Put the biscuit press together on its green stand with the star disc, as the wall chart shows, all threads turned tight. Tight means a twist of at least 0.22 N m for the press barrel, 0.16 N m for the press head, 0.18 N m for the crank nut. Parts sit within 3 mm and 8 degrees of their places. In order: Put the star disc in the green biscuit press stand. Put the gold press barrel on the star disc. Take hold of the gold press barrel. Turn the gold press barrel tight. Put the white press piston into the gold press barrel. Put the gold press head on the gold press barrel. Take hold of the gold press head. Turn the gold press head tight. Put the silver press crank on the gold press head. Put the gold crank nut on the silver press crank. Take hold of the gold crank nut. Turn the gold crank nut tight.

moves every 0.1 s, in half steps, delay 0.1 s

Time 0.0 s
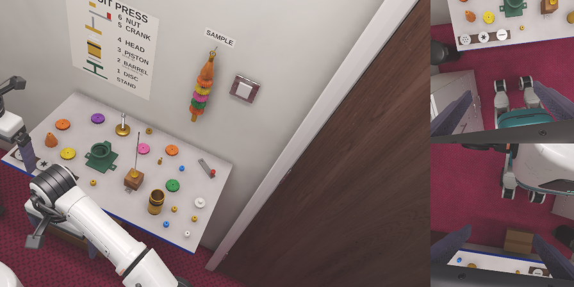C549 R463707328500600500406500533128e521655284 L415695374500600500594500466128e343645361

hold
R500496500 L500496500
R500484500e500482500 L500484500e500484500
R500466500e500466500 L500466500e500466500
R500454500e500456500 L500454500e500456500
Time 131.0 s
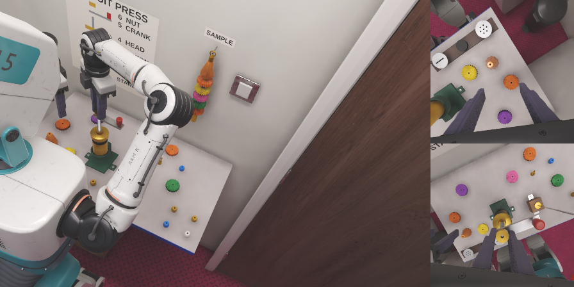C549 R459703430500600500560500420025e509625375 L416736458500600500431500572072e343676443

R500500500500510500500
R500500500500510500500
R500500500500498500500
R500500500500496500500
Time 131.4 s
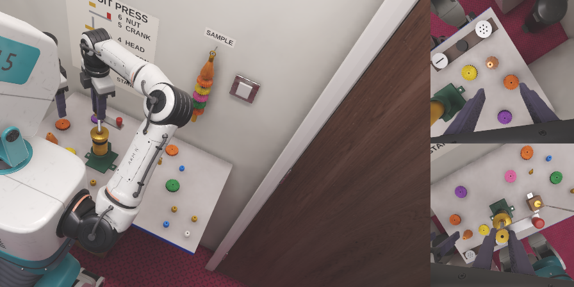C549 R459703430500600500556500417025e509624375 L416736458500600500431500572072e343676443

hold
hold
hold
R500500500500500500516
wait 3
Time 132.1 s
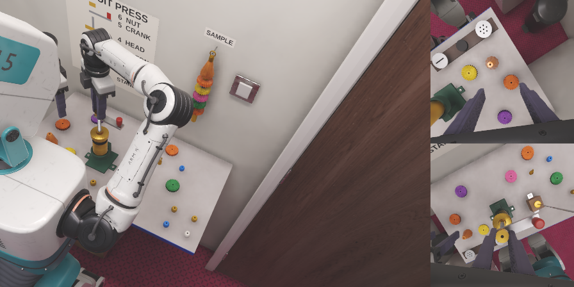C549 R459703430500600500557500418035e509625375 L416736458500600500431500572072e343676443

hold
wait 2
R500476500
R500452493
R502448461502500499500
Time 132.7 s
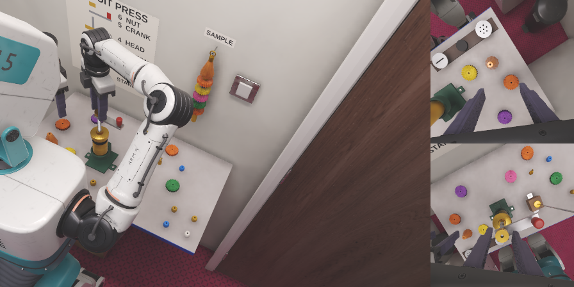C549 R459701430500600499557500418041e509624375 L416736458500600500431500572072e343676443

R509458429
R533470419
R558480430
R566486454
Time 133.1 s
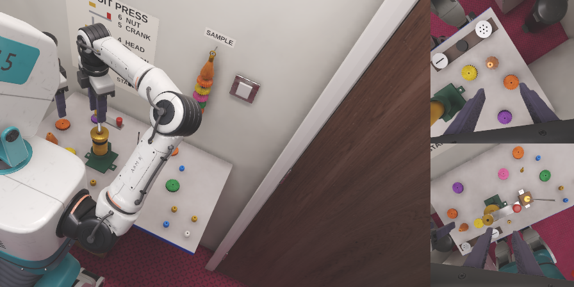C549 R462692418500600501557501418041e514620363 L416736458500600500431500572072e343676443

R559490474
R540496485
R522498494e509500488
R511498498
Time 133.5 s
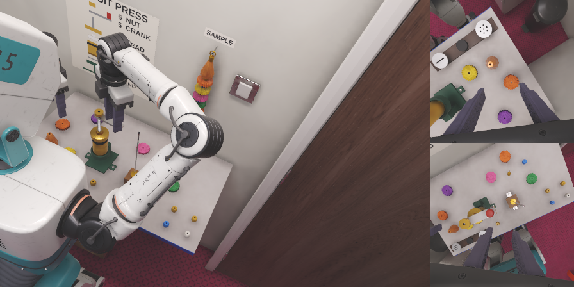C549 R474690411500600501557501418041e525621354 L416736458500600500431500572072e343676443

hold
hold
hold
hold
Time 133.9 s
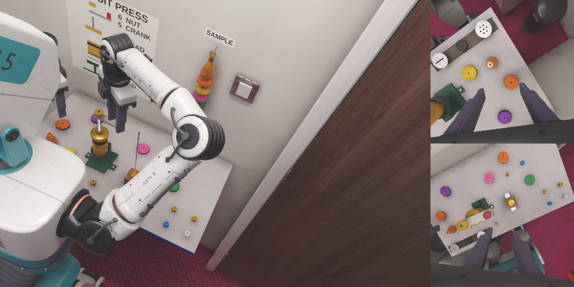C549 R476689411500600500557500418041e525621353 L416736458500600500431500572072e343676443

hold
hold
hold
hold
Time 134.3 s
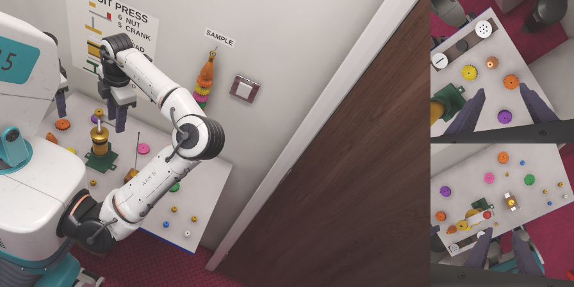C549 R476689411500600500557500418041e525621353 L416736458500600500431500572072e343676443

hold
hold
hold
hold
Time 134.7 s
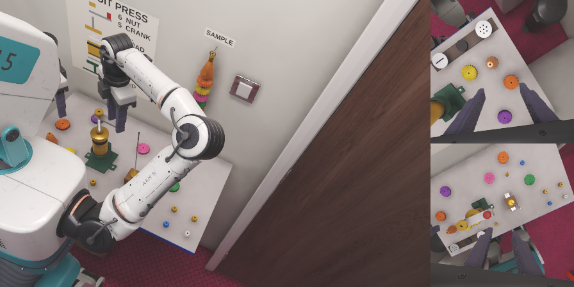C549 R476689411500600500557500418041e525621354 L416736458500600500431500572072e343676443

done
